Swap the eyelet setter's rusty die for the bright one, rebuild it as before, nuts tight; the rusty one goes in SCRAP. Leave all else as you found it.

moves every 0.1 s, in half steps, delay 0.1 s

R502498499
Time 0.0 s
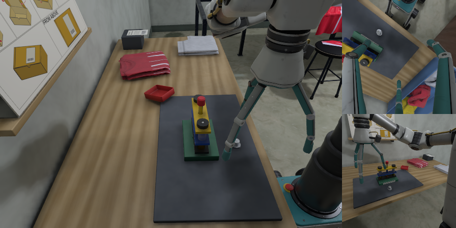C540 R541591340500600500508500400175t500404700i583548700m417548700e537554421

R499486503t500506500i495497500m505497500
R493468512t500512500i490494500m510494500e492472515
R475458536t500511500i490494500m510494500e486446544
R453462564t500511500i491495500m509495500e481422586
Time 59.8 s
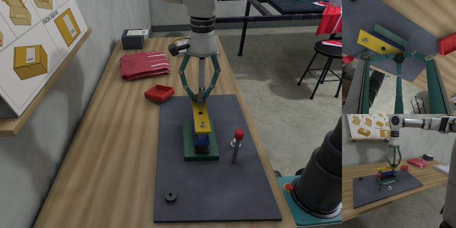C540 R514601390500600500491500600025t500481698i517509699m484509699e543525474

R502496499500336500500
R504496498500338500500
R504496498500338500500
R504496498500338500500
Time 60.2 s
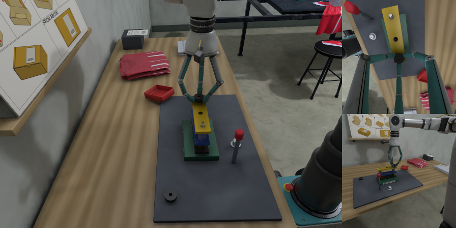C540 R514601390500600500412500547025t500481698i517509699m484510699e543526474

R504496498500336500500e502502504
R501496497500336500500
R501496497500336500500
R503496496500352500500t500507498i490493496m511494496
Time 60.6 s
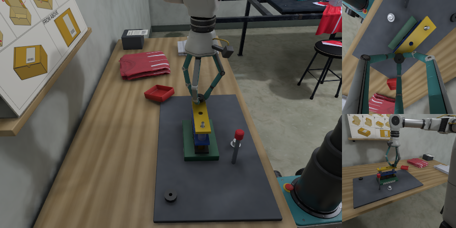C540 R514600390500600500404500471025t500481698i517510699m483510699e543526474

R504496498500436500500t500503499i497498499m504498499
R504496498500532500500t500499500i501500500m500501500
R504498498500608500500t500499500i501501500m499501500e501496502
R503498496500644500500t500498500i502501500
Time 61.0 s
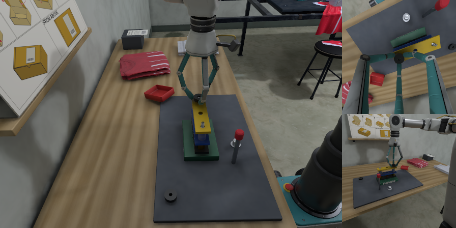C540 R514600390500600500417500444028t500480699i518510699m482511699e543527474

R501498497500658500500t500498500i502502500m498501500
R502498499500662500500t500498500i502502500m497501500
R502498499500664500500e502496504
R502498499500664500500t500498500i502501500
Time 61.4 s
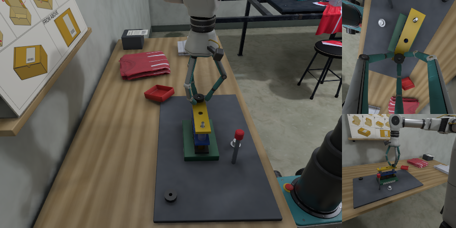C540 R514600390500600500403500525034t500477699i521512699m480512699e543526474

R502498499500662500500m499501500
R501498497500662500500t500498501m499501500
R504498498500662500500t500498501e503498505
R504498498500664500500
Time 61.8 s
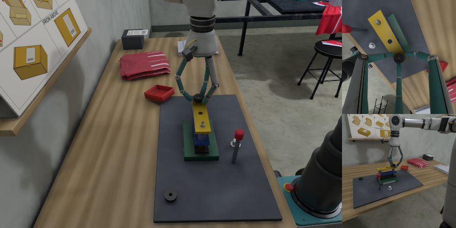C540 R514600390500600500459500591038t500475699i522513699m478513699e543526474

R504498498500664500500
R502498499500664500500
R501498497500662500500e502494504
R501498497500662500500
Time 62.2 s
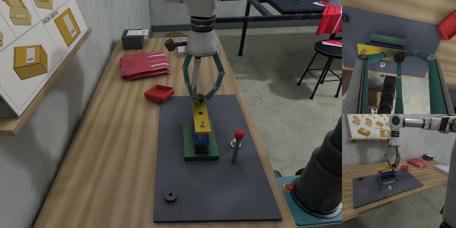C540 R514600390500600499555500584039t500474700i522513699m478513699e543525474

R503496496500662500500
R504496498502664499500
R504496498502664499500e502492504
R502498499500664500500
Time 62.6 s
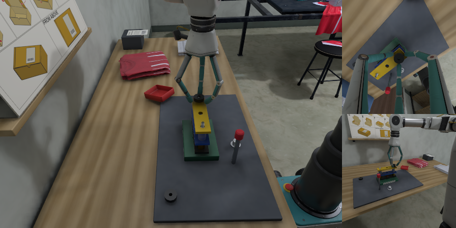C540 R514600390500600500599500510039t500474700i522513699m478513699e543524474

R501498497500662500500
R502498499500662500500
R502498499500662500500
R503498496500664500500t500503500i498499500m502499500e501490497
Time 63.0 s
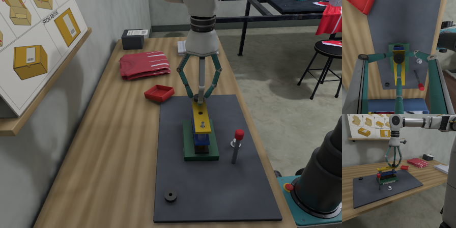C540 R514600390500600500571500429039t500474700i522513699m478513699e543523474

R503498496502664499500t500508500i493496500m506496500
R503496496500656500500t500502500i498499500m501499500
R502498499500614500500t500506498i493496498m507496498
R502498499500566500500t500510497i488493496m512493496
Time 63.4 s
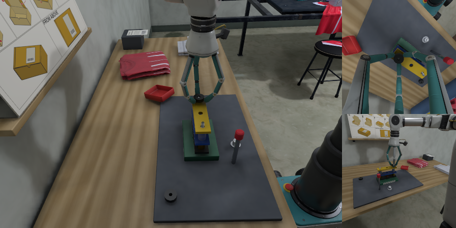C540 R514600390500600500502500400030t500478700i518511699m481511699e543521474

Rt500513496i485491495m516490495
Rt500508498i490495497m509493497
R504498498
hold
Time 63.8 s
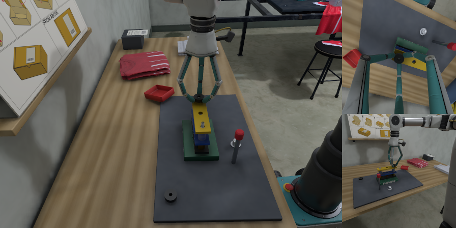C540 R514600390500600500483500401026t500481699i516509699m483511699e543521474

R504498498500472500500
R504498498500426500500
R504498498500380500500i490494497m511493497
R504498498500354500500t500508498i491492497
